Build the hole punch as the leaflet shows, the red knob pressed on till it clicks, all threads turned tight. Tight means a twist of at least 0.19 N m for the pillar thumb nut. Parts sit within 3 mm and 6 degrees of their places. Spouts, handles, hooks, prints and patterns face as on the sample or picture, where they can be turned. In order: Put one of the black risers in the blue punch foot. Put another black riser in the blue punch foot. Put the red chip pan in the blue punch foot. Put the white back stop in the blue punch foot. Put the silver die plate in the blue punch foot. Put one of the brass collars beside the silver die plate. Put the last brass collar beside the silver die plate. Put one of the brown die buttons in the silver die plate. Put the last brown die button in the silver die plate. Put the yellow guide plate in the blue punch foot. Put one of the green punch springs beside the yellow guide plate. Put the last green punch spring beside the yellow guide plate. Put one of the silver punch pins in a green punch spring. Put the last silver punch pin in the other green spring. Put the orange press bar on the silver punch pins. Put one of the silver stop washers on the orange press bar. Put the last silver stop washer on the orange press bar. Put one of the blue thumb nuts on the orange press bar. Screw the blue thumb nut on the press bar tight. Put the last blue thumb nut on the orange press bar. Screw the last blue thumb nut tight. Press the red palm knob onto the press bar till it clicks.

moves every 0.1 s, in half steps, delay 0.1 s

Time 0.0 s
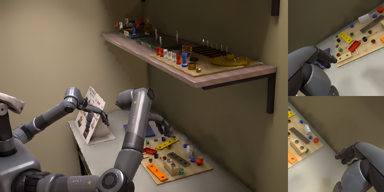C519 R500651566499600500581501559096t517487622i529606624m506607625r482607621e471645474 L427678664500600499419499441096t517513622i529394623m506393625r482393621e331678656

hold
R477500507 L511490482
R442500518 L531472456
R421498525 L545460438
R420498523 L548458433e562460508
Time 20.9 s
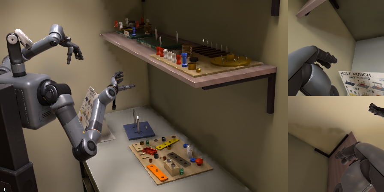C519 R467638726580498560442477578096t517487622i529606623m506607625r482607621e422678601 L385612775500600499451499413096t517513622i529394623m506393625r482393621e292605762

hold
hold
R499498502
hold
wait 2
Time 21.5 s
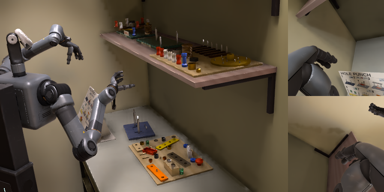C519 R467638727580498560442477578096t517487622i529606623m506607625r482607621e422678601 L385612775500600499451499413096t517513622i529394623m506393625r482393621e291605762

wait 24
R500504500499500502500
R504514501496498509500
R512532503494498521500
R518552503490498535500e526476484
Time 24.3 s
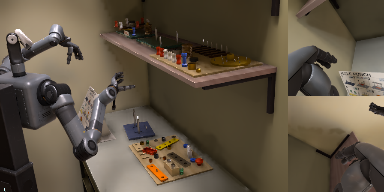C519 R468640727580503560442476578096t517487622i529606623m506607625r482607621e422677601 L385612775500600499451499413096t517513622i529394623m506393625r482393621e292605762

R523570501486500546500e539464479
R530582495482504555500e544458477
R535592488480510565500e549450479
R541596478477518573500e552440478
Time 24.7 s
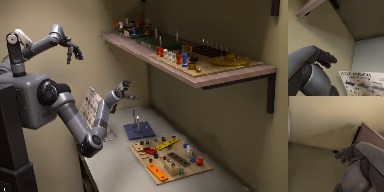C519 R473658726573539556455465582096t517487622i529606623m506607625r482607621e430671597 L385612775500600499451499413096t517513622i529394623m506393625r482393621e291605762

R546592467479526575500e553434480
R548584455479536575500e552426482
R551572447479546574500e550422488
R553558443480552565500e546420492
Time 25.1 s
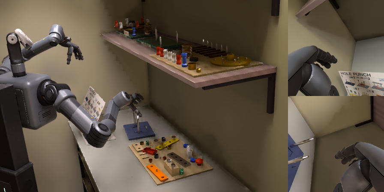C519 R483680717547583532497466594096t517487622i529606623m506607625r482607621e441657593 L385612775500600499451499413096t517513622i529394623m506393625r482393621e291605762

R552544441483556558500e540422497
R550530445486556551500e532430500
R546518449488554541500e527432502
R539506457490550530500e522440504
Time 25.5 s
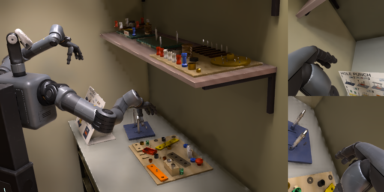C519 R493689703515599507547486587096t517487622i529606623m506607625r482607621e450640592 L385612775500600499451499413096t517513622i529394623m506393625r482393621e291605762

R531502465494542521500e515456506
R522500477497530514500e509468504
R512498485497518507500e507480505
R505498493499508504500e502492501
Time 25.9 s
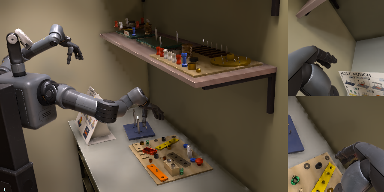C519 R499690696501600500570499571096t517487622i529606623m506607625r482607621e453630593 L385612775500600499451499413096t517513622i529394623m506393625r482393621e291605762

Re500498500
hold
hold
hold
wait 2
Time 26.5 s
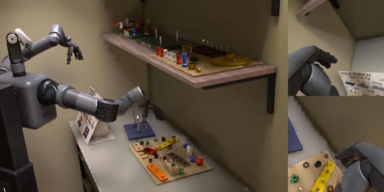C519 R499690696500600500572500570096t517487622i529606623m506607625r482607621e454628593 L385612775500600499451499413096t517513622i529394623m506393625r482393621e291605762

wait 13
Rr500499500
Rr502480501
Rr504448488
Rr505437458
Rr503457448
Rr501484459
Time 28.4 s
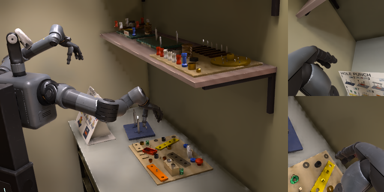C519 R499690696500600500572500570096t517487622i529606623m506607625r485570617e454628593 L385612775500600499451499413096t517513622i529394623m506393625r482393621e291605762

hold
Rr500500494
hold
hold
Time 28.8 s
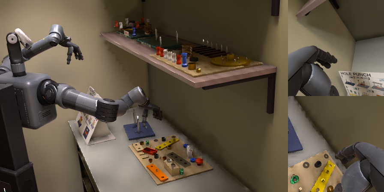C519 R499690696500600500572500570096t517487622i529606623m506607625r487540567e454628593 L385612775500600499451499413096t517513622i529394623m506393625r482393621e291605762

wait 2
R501488503t500507502i499495502m500498500
R505480509502500501500t500514502i499488502m500493500
R515494521506500507500t500518502i499485501m500488500
R526518532511502511500i499489500m500488500
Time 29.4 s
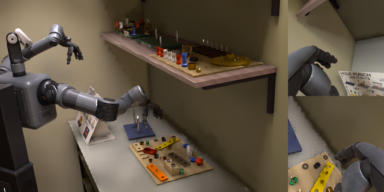C519 R500688697500600501572500570093t517493623i529601625m506605625r487540567e454628593 L385612775500600499451499413096t517513622i529394623m506393625r482393621e291605762

R534542544515502512500t500510500i499492499m500488500
R538564550516502515500t500511500i499489500m500488500
R539576552516500515500t500513500i499489500m500488500
R538582552516500513500t500512500i499488500m500488500
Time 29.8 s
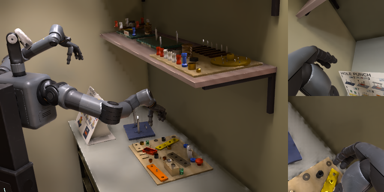C519 R506696706490599510573501569062t517509624i527586625m506589625r487540567e457636602 L385612775500600500451499413096t517513622i529394623m506393625r482393621e291605762

R530578544515502512500t500509500i499489500m500488500
R521572534512502509500t500501500i499495500m500489500
R512554520t500502500i500495500m500495500
R506536507502500501500t500501499m500499499
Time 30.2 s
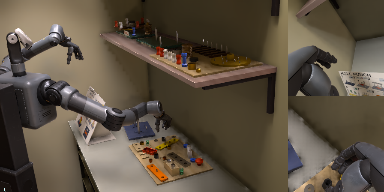C519 R512711716481596519573501569038t517521624i526574625m506576625r487540567e457649615 L385612775500600500451499413096t517513622i529394623m506393625r482393621e291605762

R502516501t501511498i499493499m500497499r500500498
Rt500502500i500498500m500499500r500499500
Rt500508498i500496499m500495499r500500499
Rt499496500i500503500m500500501r500500501
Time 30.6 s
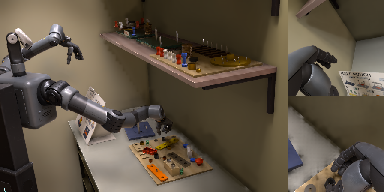C519 R513718718480596521573501569026t518526623i525568624m506571624r487540566e456652617 L385612775500600499451499413096t517513622i529394623m506393625r482393621e291605762

R502502501
R506512502t500495501
R507524505502502501500t500498501
R508536507
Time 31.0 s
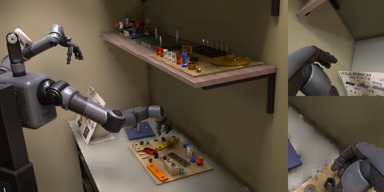C519 R514719718480596521573500569030t517523623i526570624m506571625r487540566e456652618 L385612775500600499451499413096t517513622i529394623m506393625r482393621e291605762

R506544507
R502536505
R499524502
hold
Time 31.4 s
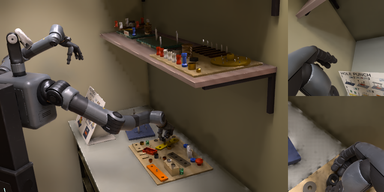C519 R515727719480596521573500568031t517523624i526571624m506571625r487540567e455656623 L385612775500600499451499413096t517513622i529394623m506393625r482393621e291605762

hold
R501500498
hold
Rt500504500i500498500m500497500
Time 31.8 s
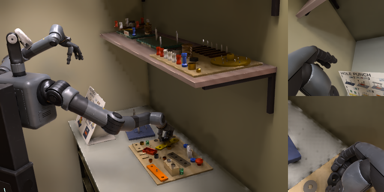C519 R515728719480596522573500568031t517523624i526571624m506571625r487540567e454657623 L385612775500600499451499413096t517513622i529394623m506393625r482393621e291605762

Rt500506500i500496500m500494500
hold
Rt500505500i500496500m500494500
Rt500504500i500496500m500494500
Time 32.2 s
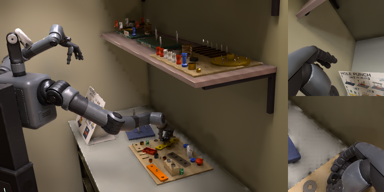C519 R515729719480596522573500568022t517528624i525568624m506566625r487540567e454657623 L385612775500600499451499413096t517513622i529394623m506393625r482393621e291605762

Rt500504500i500496500m500494500
Rt500499499i500496500m500500499
Rt500502499i500500501m500498499
Rt500507498i500499499m500496498
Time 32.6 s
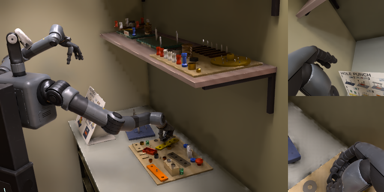C519 R515728719480596522573500568018t517528624i525564625m506563626r487540567e454657623 L385612775500600499451499413096t517513622i529394623m506393625r482393621e291605762

Rt501511498i500498499m500494498r500500497
R499498502t501513497i500496498m500493498
R499490502r500500497
R496478505r500500497
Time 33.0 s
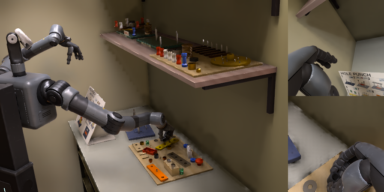C519 R515728719480596522573500568016t517530623i525564624m506563625r487540564e454657623 L385612775500600499451499413096t517513622i529394623m506393625r482393621e291605762

R489464513i500495499r500500497
R480452524r500500497
R467444541500502500500
R454442557r500500497
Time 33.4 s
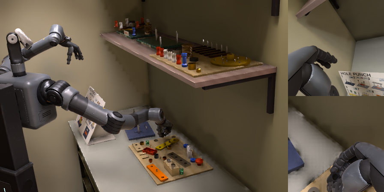C519 R512721722480596522573500568016t517531623i525564624m506563625r487540561e455655622 L385612775500600499451499413096t517513622i529394623m506393625r482393621e291605762

R447446567500502500500
R445450568500504500500
R442452570500504500500i500496499r500501499
R444454570
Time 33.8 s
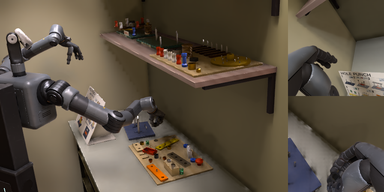C519 R501709736481596522575500566016t517531623i525563624m506563625r487540558e455656626 L385612775500600499451499413096t517513622i529394623m506393625r482393621e291605762

R443454572500502500500e502502548
R441454571500504500500r500501499
R441458571
R441460573502502501500
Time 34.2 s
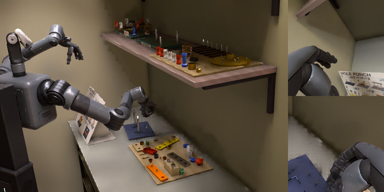C519 R489699752481596522577500564016t517531623i525564624m506563625r487541557e455657637 L385612775500600500451499413096t517513622i529394623m506393625r482393621e291605762

R441462573500504500500
R443468572
R450482562500502500500
R459498548
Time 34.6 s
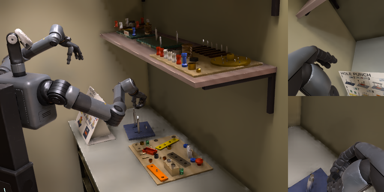C519 R476691768482596522578500563016t517531623i525564624m506563625r487542557e453658652 L385612775500600500451499413096t517513622i529394623m506393625r482393621e292605762

R475512531
R490518515
R497514503
hold
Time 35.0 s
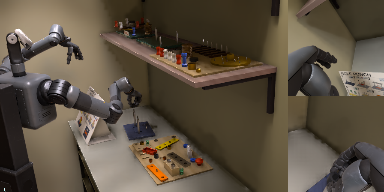C519 R469692776482596522578500562016t517531623i525564624m506563625r487542557e449659659 L385612775500600499451499413096t517513622i529394623m506393625r482393621e291605762

R501500498500502500500
R500500500
hold
hold
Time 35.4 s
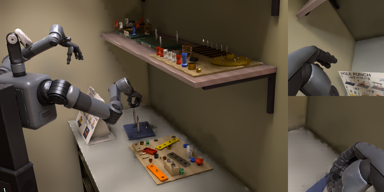C519 R469693775482596523579500562016t517531623i525564624m506563625r487542557e449659659 L385612775500600499451499413096t517513622i529394623m506393625r482393621e291605762

hold
R500512496501500496500
R500526496503500493500
R500534496502500494500e498508488
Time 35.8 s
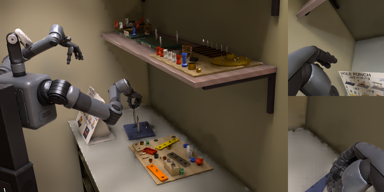C519 R469695775484596523579498562016t517531623i525564624m506563625r487542557e449660658 L385612775500600499451499413096t517513622i529394623m506393625r482393621e291605762

R501530498501500496500
R503520499
R502510501
R499504502
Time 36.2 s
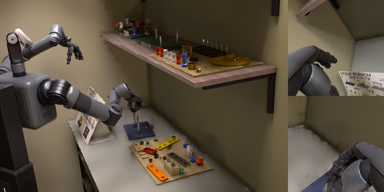C519 R470700775486596524579496561016t517531623i525564624m506563625r487542557e448661657 L385612775500600499451499413096t517513622i529394623m506393625r482393621e291605762

R496500500
R497500497
R501504496
R503512499
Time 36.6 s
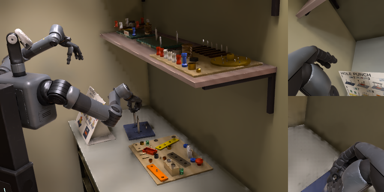C519 R469701775486596524579496561016t517531623i525564624m506563625r487542557e448661657 L385612775500600499451499413096t517513622i529394623m506393625r482393621e291605762

R499522502
R499538502
R500552500
R501558498
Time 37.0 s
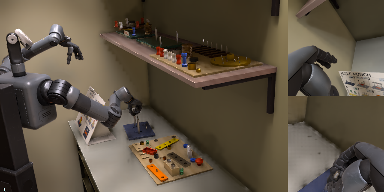C519 R470707775486596524579496562016t517531623i525564624m506563625r487542557e447663657 L385612775500600499451499413096t517513622i529394623m506393625r482393621e291605762

R501560498
R500560500t501510498m500492497r500501500
R500556500
R500542500
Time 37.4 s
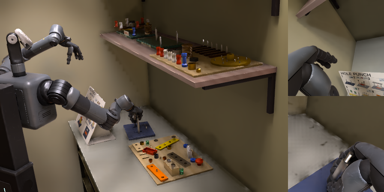C519 R470721775486596524579496562016t517530624i525564624m506562625r486543557e443666658 L385612775500600499451499413096t517513622i529394623m506393625r482393621e291605762

R500526500
R501510498
hold
hold
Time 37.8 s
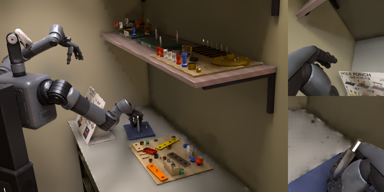C519 R470726775486596524579496561016t517530624i525564624m506562625r486543557e441668659 L385612775500600499451499413096t517513622i529394623m506393625r482393621e291605762

R500500500t500508498i500497499m500495498
R500502500t500503499i500499499m500498499
Rt500499500i500501500m500501500
R500498500t500499500i500501500m500501500
R500486500t500498500i500502500m500502500
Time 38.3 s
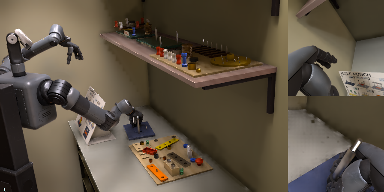C519 R470726775486596524579496561018t517529624i525565624m506563625r486543557e441668659 L385612775500600499451499413096t517513622i529394623m506393625r482393621e291605762

R500468500t500498500i500503500m500502500e516490493
R500442500t500494499i501506500m500507499r500499501e522484489
R500420500m500507499r500499505e523480490
R498408499i500503500m500505499r500497507e525476491
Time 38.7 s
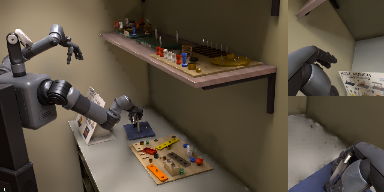C519 R470716775486596524579496561026t517525624i526569624m506568625r487542557e443666658 L385612775500600499451499413096t517513622i529394623m506393625r482393621e292605762

R500404496t500499500r500498507
R506418479r500499505
R513438456r500500503
R523462427499500502500
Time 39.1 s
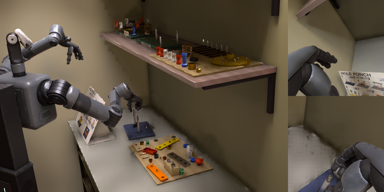C519 R470698772487596524579496561031t517523623i526571624m506571624r487540565e449661655 L385612775500600499451499413096t517513622i529394623m506393625r482393621e291605762

R530478404r500500501
R531492396499500502500
R532502392e515482396
R531510394499502502500e509476396
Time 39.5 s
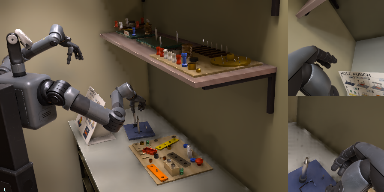C519 R477693751486596524579496561031t517523623i526571624m506571624r487540566e453660637 L385612775500600499451499413096t517513622i529394623m506393625r482393621e291605762

R533518395
R532524397
R530526398497500501500
R531528396497500503500
